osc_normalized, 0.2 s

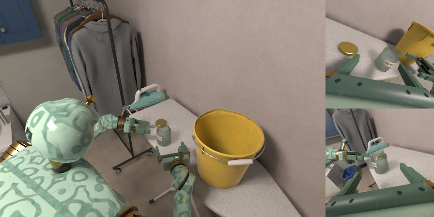R 534 -67 911, 71 68 -17, 69 -72 0, 110. L 610 113 895, 54 -81 -23, -73 -59 34, 110. Camera 1 -381 1576, 68 44 -59, 53 -85 -3

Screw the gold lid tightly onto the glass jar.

[0.000, 0.001, 0.000, 0.000, 0.000, 0.000, -1.00, 0.087, 0.118, 0.016, -0.155, 0.394, 0.227, -1.00]
